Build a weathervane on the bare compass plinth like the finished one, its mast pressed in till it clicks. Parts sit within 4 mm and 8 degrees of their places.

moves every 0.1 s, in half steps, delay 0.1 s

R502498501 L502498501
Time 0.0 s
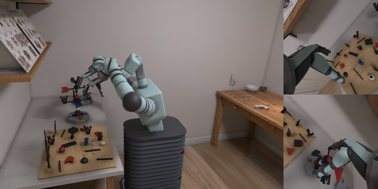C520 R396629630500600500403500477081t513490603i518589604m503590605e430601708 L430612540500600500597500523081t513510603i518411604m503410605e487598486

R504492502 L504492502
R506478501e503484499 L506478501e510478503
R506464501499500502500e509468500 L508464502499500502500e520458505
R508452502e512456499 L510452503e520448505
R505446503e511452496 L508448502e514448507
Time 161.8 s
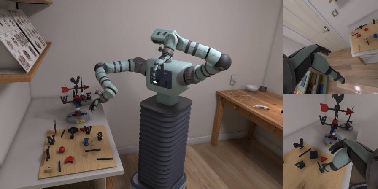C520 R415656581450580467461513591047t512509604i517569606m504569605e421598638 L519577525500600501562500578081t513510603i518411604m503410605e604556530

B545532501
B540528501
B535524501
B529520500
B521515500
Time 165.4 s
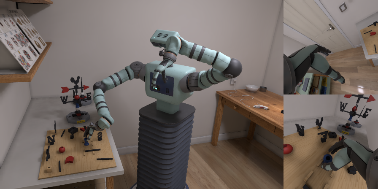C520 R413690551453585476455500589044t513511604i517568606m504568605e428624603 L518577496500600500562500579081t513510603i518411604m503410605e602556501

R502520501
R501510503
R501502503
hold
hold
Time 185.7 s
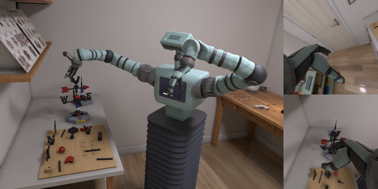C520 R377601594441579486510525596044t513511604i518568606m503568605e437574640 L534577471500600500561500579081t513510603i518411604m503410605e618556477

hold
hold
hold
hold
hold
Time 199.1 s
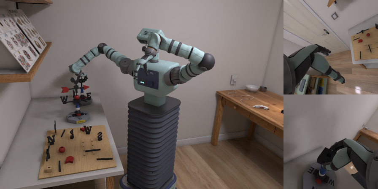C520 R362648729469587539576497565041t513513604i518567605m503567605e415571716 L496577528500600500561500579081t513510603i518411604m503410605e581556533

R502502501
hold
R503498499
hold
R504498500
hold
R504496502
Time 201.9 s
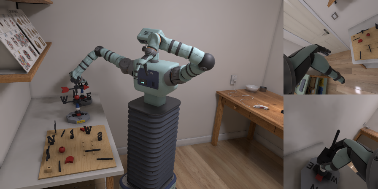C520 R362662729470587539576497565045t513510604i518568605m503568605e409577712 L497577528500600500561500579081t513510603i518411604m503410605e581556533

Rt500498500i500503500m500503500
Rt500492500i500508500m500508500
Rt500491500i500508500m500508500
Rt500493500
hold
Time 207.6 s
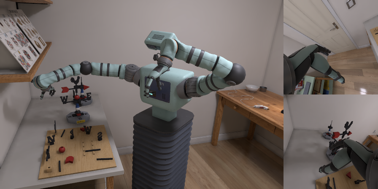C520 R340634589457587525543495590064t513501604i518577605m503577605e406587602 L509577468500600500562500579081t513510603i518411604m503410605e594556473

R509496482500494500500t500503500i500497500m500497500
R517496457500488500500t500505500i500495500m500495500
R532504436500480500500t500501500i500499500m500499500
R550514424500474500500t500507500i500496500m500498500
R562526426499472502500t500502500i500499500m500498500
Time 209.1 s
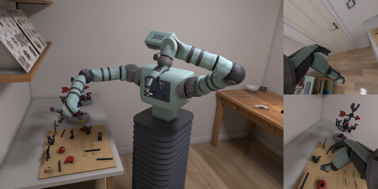C520 R377660536450587497492499600053t512507605i518572605m503572605e410596582 L509577468500600500562500579081t513510603i518411604m503410605e594556473

R524590465498494499500
R513584482498496499500
R508570493
R505554498
R502538501
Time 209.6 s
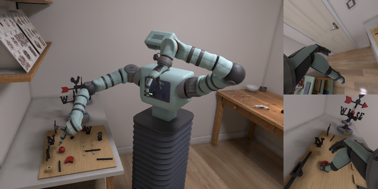C520 R382684528451587494488500599053t512507605i518572605m503572605e417615572 L509577468500600500562500579081t513510603i518411604m503410605e594556473

R501518503
R501504503
hold
hold
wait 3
R498496504
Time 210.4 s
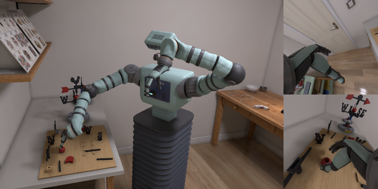C520 R382687528451587494488500599053t512507605i518572605m503572605e418617572 L509577468500600500562500579081t513510603i518411604m503410605e594556473

hold
hold
hold
R504508502
R504520502
R503526499
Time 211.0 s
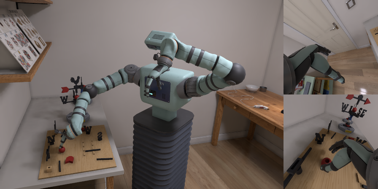C520 R382687529451587494488500599053t512507605i518572605m503572605e418617571 L509577468500600500562500579081t513510603i518411604m503410605e594556473

R502526501
R502524501
R501520503
R503510504
hold
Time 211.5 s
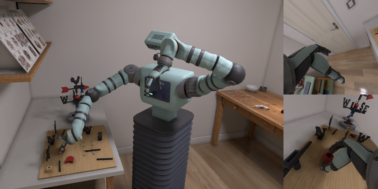C520 R382695528451587494488500599053t512507605i518572605m503572605e422623569 L509577468500600500562500579081t513510603i518411604m503410605e594556473

hold
hold
R502496501502500501500t500505500i500495500m500495500
hold
R501496503i500495500m500495500
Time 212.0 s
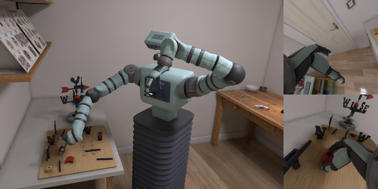C520 R382696528450587494488499599049t512508605i518570605m503570605e422623569 L509577468500600500562500579081t513510603i518411604m503410605e594556473

Rt500504500i500495500m500495500
Rt500504500i500495500m500495500
Rt500504500i500495500m500495500
Rt500504500i500495500m500495500
Rt500504500i500495500m500495500
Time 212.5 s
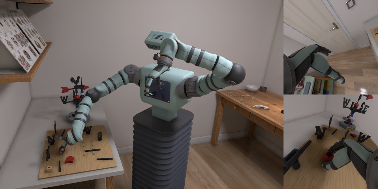C520 R382695528450587494488499599036t513514605i518563605m503563605e422623569 L509577468500600500562500579081t513510603i518411604m503410605e594556473

Rt500504500i500495500m500495500
Rt500499500i500501500m500497500
Rt500505499i500497499m500499499
Rt501511498i500494499m500498499
Rt501514497i499492498
Rt501512498m500497499
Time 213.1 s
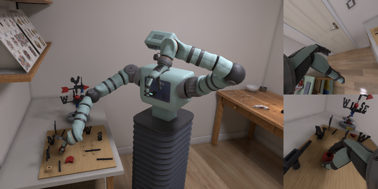C520 R382695528450587494488499599031t513516604i518560605m503560605e422623569 L509577468500600500562500579081t513510603i518411604m503410605e594556473

R501486503t501513498i499491498m500495499
R501470503
R500446504
R498422508e470446516
R495406515t500514497m501495498e465432525
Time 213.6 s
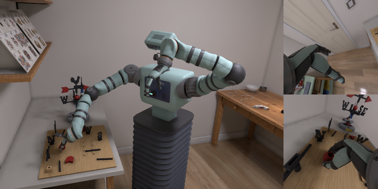C520 R382689529450587494487499599030t513517604i517559605m503559605e419619571 L509577468500600500562500579081t513510603i518411604m503410605e594556473

R491400527e465428534
R485398539500502500500
R477402549
R473410558499500502500
R470416568496498503500
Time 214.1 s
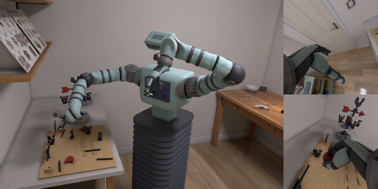C520 R377661538450586493487500599030t512517604i517559605m503560605e408596587 L509577468500600500562500579081t513510603i518411604m503410605e594556473

R468424576496496504500
R466430581495496506500
R465434583496496504500
R465438583497496505500
R467438584498498504500
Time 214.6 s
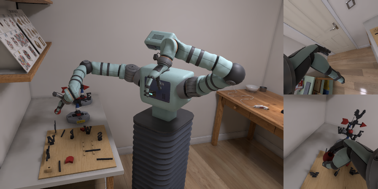C520 R368642559447583487483505598030t512517604i517559605m504560605e406584613 L509577468500600500562500579081t513510603i518411604m503410605e594556473

R468436585499498502500
R472430582
R479424577
R487418570503500499500
R499412564504500497500
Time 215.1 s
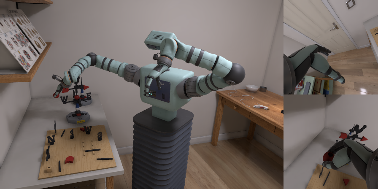C520 R361625579446583485481505598029t512517604i517559605m504560605e411577631 L509577468500600500562500579081t513510603i518411604m503410605e594556473

R506414564504502496500
R512420564506502496500
R515438559505502498500
R513462549504502497500
R508482533
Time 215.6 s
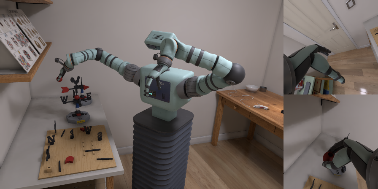C520 R362604597448585488482502598029t512517604i517559605m504560605e419571645 L509577468500600500562500579081t513510603i518411604m503410605e594556473

hold
hold
hold
hold
R504496502
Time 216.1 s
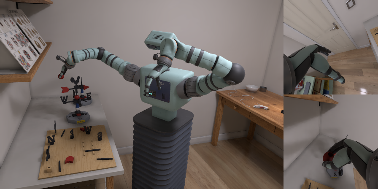C520 R363603601449585490483502598029t512517604i517559605m504560605e421571648 L509577468500600500562500579081t513510603i518411604m503410605e594556473

hold
R506496501
hold
hold
hold
B499499500
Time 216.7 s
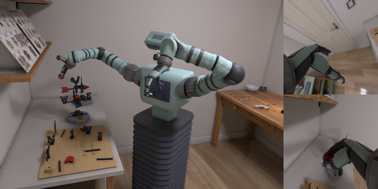C520 R363603601449585490483502598029t512517604i517559605m504560605e421571648 L509577468500600500562500579081t513510603i518411604m503410605e594556473

B494495500
R503496504 B488490500
B481484500
B475478500
B469473500
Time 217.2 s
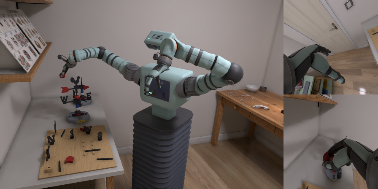C520 R363602610449585490483501598029t512517604i517559605m504560605e421571659 L509577478500600501562500579081t513510603i518411604m503410605e594556483

B464470500
B459466500
B455462500
B453460500
B450458500
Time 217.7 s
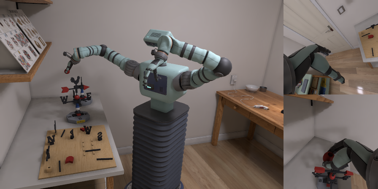C520 R362602637449585490483501598029t512517604i517559605m504560605e420571682 L508577505500600500562500579081t513510603i518411604m503410605e593556506

B448456500
B447455500
B447455500
B448456500
B450458500
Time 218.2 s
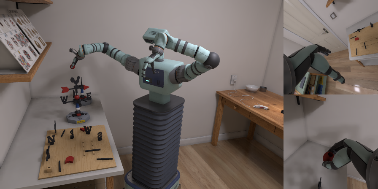C520 R360603680449585489483502598029t512517604i517559605m504560605e418571727 L506577547500600500562500579081t513510603i518411604m503410605e591556551

B452459501
B456462501
B460466500
B464470500
B468473500
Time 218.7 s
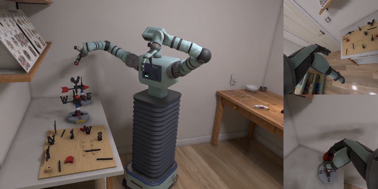C520 R359603711449585489482502598029t512517604i517559605m504560605e417571757 L505577578500600500561500579081t513510603i518411604m503410605e590556582

B474478500
B481484500
B487489500
B493494500
Rt502514497i500492498
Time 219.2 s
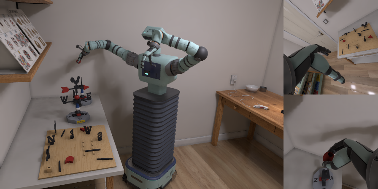C520 R359603723449585489482502598029t512517604i517559605m504560605e416571769 L505577591500600500561500579081t513510603i518411604m503410605e590556594

hold
hold
hold
hold
hold
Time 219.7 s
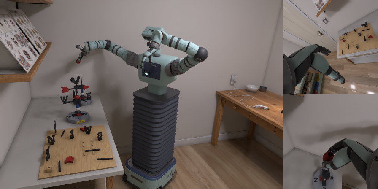C520 R359602722449585490483501598029t513517604i518559605m504560605e416571770 L505577590500600500562500579081t513510603i518411604m503410605e589556595

hold
hold
R504498500
R507506513
R512518526503500499500
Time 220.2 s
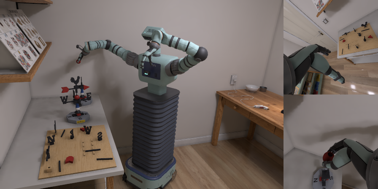C520 R359603723449585490482501598029t513517604i518559605m504560605e417571771 L505577590500600500561500579081t513510603i518411604m503410605e589556595

R513542531504502497500
R512566526502502496500
R510578516
R507580508
R504568504
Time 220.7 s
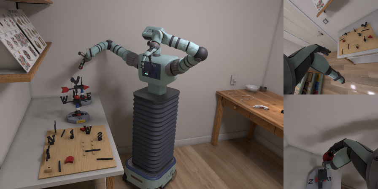C520 R361622729450586492483500599029t513517604i518559605m504560605e419571774 L505577590500600500561500579081t513510603i518411604m503410605e589556595

R505552503
R506540501
R504530502
R504514502
hold
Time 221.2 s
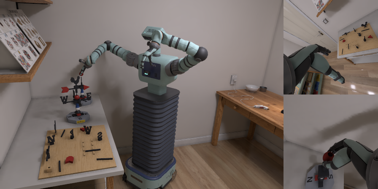C520 R362633729450586491483500599029t513517604i518559605m504560605e417573773 L505577590500600500561500579081t513510603i518411604m503410605e589556595

hold
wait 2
R500504500510500498500
R497514501515500496500
R497532501511500496500t500513497
R500546500
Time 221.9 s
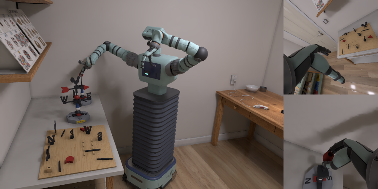C520 R361636729452588497483494598029t513517604i518559605m504560605e415575769 L505577590500600500561500579081t513510603i518411604m503410605e589556595

R502548501
R504544502
R504530502
R504516500
R503506499
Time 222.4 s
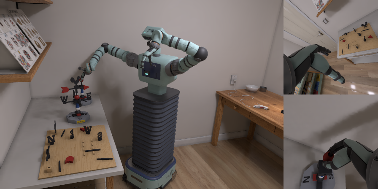C520 R361647730452588498483493598029t513517604i518558605m504560605e412578767 L505577590500600500561500579081t513510603i518411604m503410605e589556595

R502500501
R502498501
R503498499
R504498500
hold
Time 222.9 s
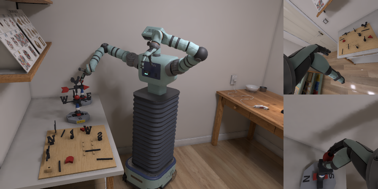C520 R361649729452588498483493598029t513517604i518558605m504560605e412578766 L505577590500600500561500579081t513510603i518411604m503410605e589556595

R504498502
hold
R502498501
hold
R502498501
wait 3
R502504501
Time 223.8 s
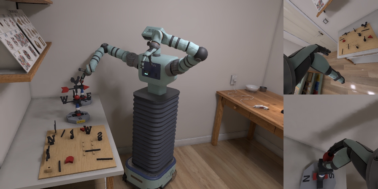C520 R361649729452588498483493598029t513517604i518558605m504560605e412578766 L505577590500600500561500579081t513510603i518411604m503410605e589556595

R504510502
R504512502
R502510501
R502510501
R504512500
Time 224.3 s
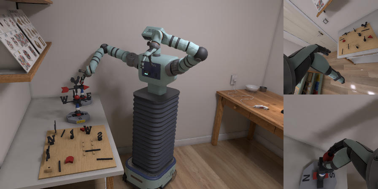C520 R361653730452588498483493598029t513517604i518558605m504560605e411580765 L505577590500600500561500579081t513510603i518411604m503410605e589556595

R504512500501500503500
R502508501
R502504501
hold
hold
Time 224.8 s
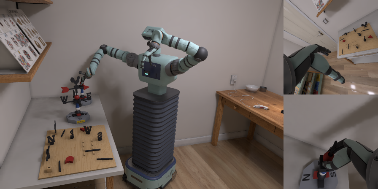C520 R361656730452587499483492598029t513517604i518558605m504560605e410581764 L505577590500600500561500579081t513510603i518411604m503410605e589556595

Rt501510498i500494499m500496499
Rt500504500i500498500m500499500
Rt500499500i500501500m500501500
Rt500499500i500501500m500501500
Rt500498500i500502500m500502500
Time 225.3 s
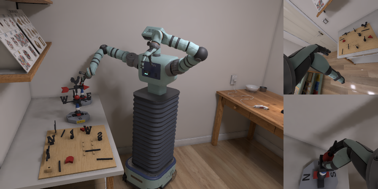C520 R361656730452587499483492598032t513516605i518560605m503561605e410581764 L505577590500600500561500579081t513510603i518411604m503410605e589556595

Rt500498500i500502500m500503500
Rt500495500i500507500m500506500
Rt500491500i500511500m500510500
Rt500493500
Ri499506500
hold
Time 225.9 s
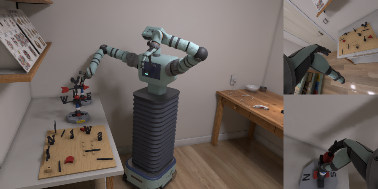C520 R361656730452587499483492598051t512507605i518571605m503571605e410581764 L505577590500600500561500579081t513510603i518411604m503410605e589556595

hold
R504494502
R516482504
R529468504
R548458506
R561454508498502499500
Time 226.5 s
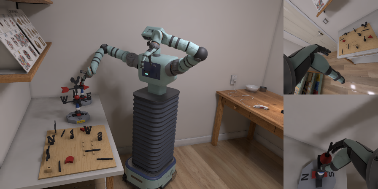C520 R364652730451587498483493598053t512507605i517572605m503572605e411579766 L505577590500600500561500579081t513510603i518411604m503410605e589556595

R565454499495512497500
R565458486490524497500
R559474472488530496500
R552492459487532495500
R545504455487532495500
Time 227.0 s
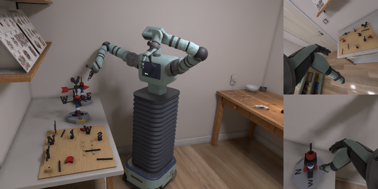C520 R381642728452588499498500600053t512507605i517572605m503572605e414575769 L505577590500600500561500579081t513510603i518411604m503410605e589556595

R539510455486532497500e475506456
R536512455484532496500
R532514458484534496500
R530516459486534497500
R527516460486532497500
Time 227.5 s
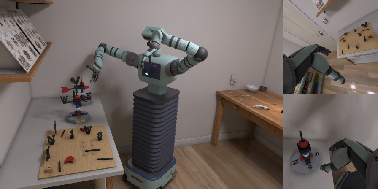C520 R391646714455589502531514594053t512507605i517572605m503572605e407578755 L505577590500600500561500579081t513510603i518411604m503410605e589556595

R524516461484532496500
R523514463484532496500
R523514463483530498500
R523514464485530499500
R523514464485532499500
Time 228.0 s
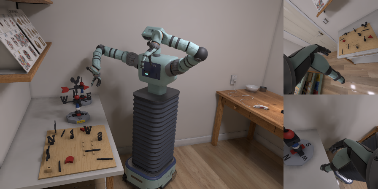C520 R398651703457590502558526577053t512507605i517572605m503572605e404581748 L505577590500600500561500579081t513510603i518411604m503410605e589556595

R523514464483532498500
R520512465483532498500
R520512465485532499500
R522512466486532497500
R522512466486532497500
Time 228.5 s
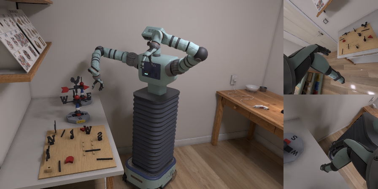C520 R402655694459591502577534554053t512507605i517572605m503572605e403583745 L505577590500600500561500579081t513510603i518411604m503410605e589556595

R522512466485532499500
R520510465485532499500
R520510465485532499500
R519510467485532499500
R519510467485532499500
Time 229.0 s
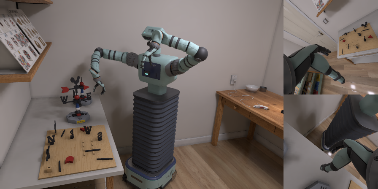C520 R408659684461592503590538523053t512507605i517572605m503572605e402586742 L505577590500600500561500579081t513510603i518411604m503410605e589556595

R520510465485532499500
R522508466485532499500
R522508466485532499500e498502495
R520508465485532499500
R520506465485532499500
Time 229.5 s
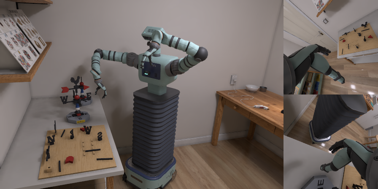C520 R413663673462592502591538485053t512507605i517572605m503572605e401588739 L505577590500600500561500579081t513510603i518411604m503410605e589556595

R520508465485532499500
R520508465485532499500
R520508465486532497500
R521508463486532497500
R521508463485532499500
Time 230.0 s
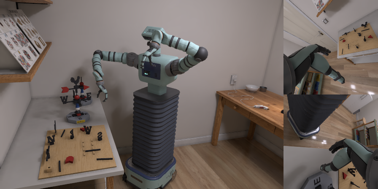C520 R418666664464593502584533456053t512507605i517572605m503572605e401590737 L505577590500600500561500579081t513510603i518411604m503410605e589556595

R520506465487532500500
R519506467487528498500
R516506472489524499500
R510502485494514499500
R504498496
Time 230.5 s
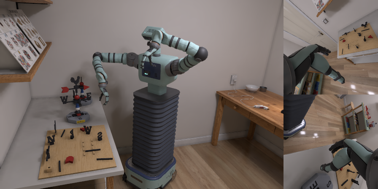C520 R423669653465594501567526430053t512507605i517572605m503572605e400595732 L505577590500600500561500579081t513510603i518411604m503410605e589556595

hold
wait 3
R501498503
R498498504
R499498502
hold
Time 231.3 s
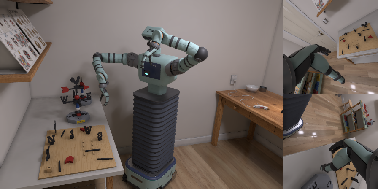C520 R422669653465594501567525430053t512507605i517572605m503572605e400595732 L505577590500600500561500579081t513510603i518411604m503410605e589556595

hold
hold
B503503500
B508509500
B515515500
B521521501
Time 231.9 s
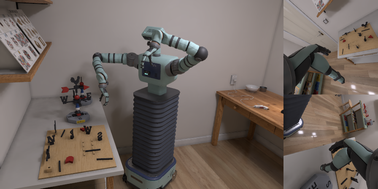C520 R423669651466594500567525430053t512507605i517572605m503572605e401595727 L505576588500600500561500579081t513510603i518411604m503410605e590556590

B526526501
B531531501
B535536501
B539541501
B543544501
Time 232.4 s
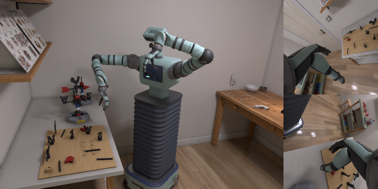C520 R426669629465594500567525430053t512507605i517572605m503572605e403595708 L508577567500600500561500579081t513510603i518411604m503410605e593556571

B546546501
B547547501
B548549501
B549550501
B548549501
